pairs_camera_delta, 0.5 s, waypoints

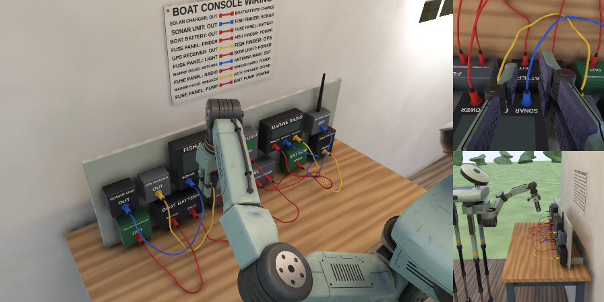R -43 92 950, -14 70 70, -81 32 -49, 23. Base. Camera 853, 1 -83 -56

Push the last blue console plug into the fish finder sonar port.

position x=+49 y=+5 z=-81 rotation rx=-0.3 ry=+0.3 rz=-0.4 | base forward=+0 left=+0 turn_left=+0.0
